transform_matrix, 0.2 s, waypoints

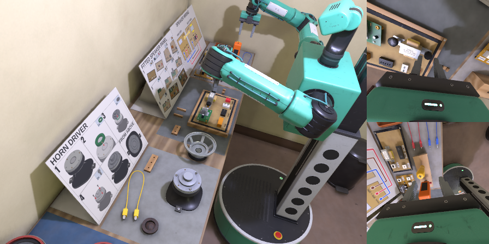R 404 -521 256, -1 0 -100, -100 -2 1, 58. L 476 -156 85, 1 0 -100, 20 -98 0, 30. Base. Camera 371 1124 950, 14 -73 -67, -95 -29 12
right matrix: 0.017 -1.000 -0.007 0.404 -1.000 -0.017 0.003 -0.521 -0.003 0.007 -1.000 0.256; gripper: 0.058
left matrix: 0.980 0.197 0.008 0.476 0.197 -0.980 0.000 -0.156 0.008 0.001 -1.000 0.085; gripper: 0.030
base: 0.000 0.000 0.000

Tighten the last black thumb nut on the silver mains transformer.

left matrix: 0.762 0.648 0.006 0.476 0.648 -0.762 0.005 -0.157 0.008 0.000 -1.000 0.085
